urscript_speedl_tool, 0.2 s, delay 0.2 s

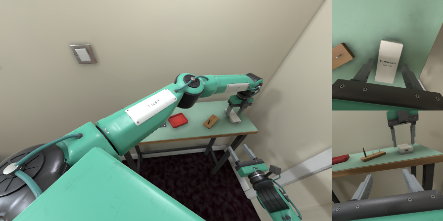R 353 546 291, -16 4 99, 99 0 16, 69. L 402 507 498, -1 100 -1, 99 1 11, 66. Head 30 44. Camera 544, 0 70 72, 100 0 0

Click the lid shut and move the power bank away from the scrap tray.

speedl(in_tool([0.000, 0.000, 0.000, 0.00, 0.00, 0.00]), a=5) # right
rq_move(94) # right
speedl(in_tool([-0.001, -0.001, -0.126, 0.00, 0.00, 0.00]), a=5) # left
rq_move(102) # left
set_head([0.00, 0.00])
